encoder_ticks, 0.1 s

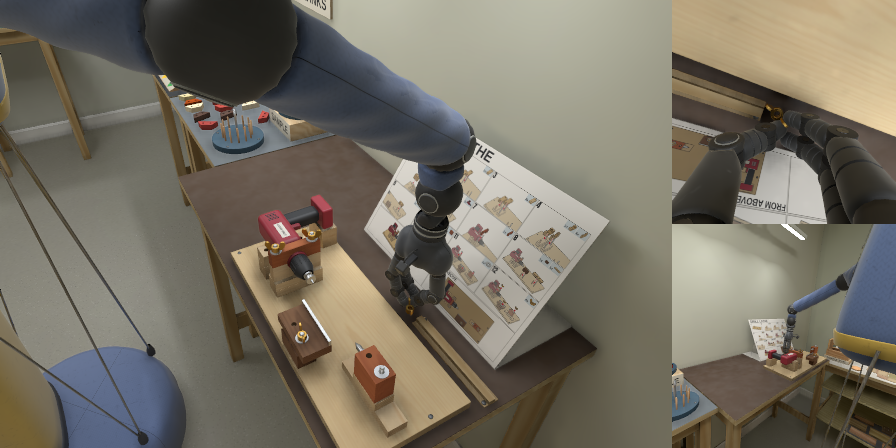R joints 83 61 -118 78 -55 7 5, 722 -628 39, -2 8 -100, -25 97 8, 0, tips 0 -8 176, 15 8 178, -15 6 176. Torso joints 939. Base. Camera 244 -1098 749, 41 66 -63, 85 -53 0
2991,2737,707,2938,1419,2129,2105,0,0,-8,176,15,8,178,-15,6,176,939,0,0,2048

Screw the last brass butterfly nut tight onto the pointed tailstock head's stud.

3022,2772,715,2974,1383,2123,2100,0,0,-3,174,15,2,175,-15,4,175,939,0,0,2048
